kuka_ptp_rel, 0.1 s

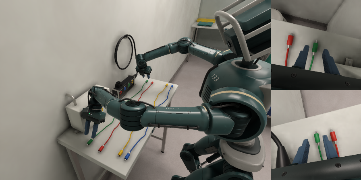R joints 99 25 -122 61 87 -86 126, 593 -321 909, 0 -49 -87, -100 1 0, 34. L joints 91 28 -107 59 75 -92 122, 594 333 903, -1 49 -87, 100 1 -1, 34. Torso joints 378. Base. Camera 138 697 1508, 40 -74 -55, -88 -47 -1

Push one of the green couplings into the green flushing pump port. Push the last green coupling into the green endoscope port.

R: PTP_REL {A1 -1.45, A2 -0.18, A3 0.00, A4 -0.77, A5 -0.58, A6 1.02, A7 0.16}
L: PTP_REL {A1 -1.11, A2 -0.03, A3 0.00, A4 -0.63, A5 -0.50, A6 0.98, A7 -0.05}
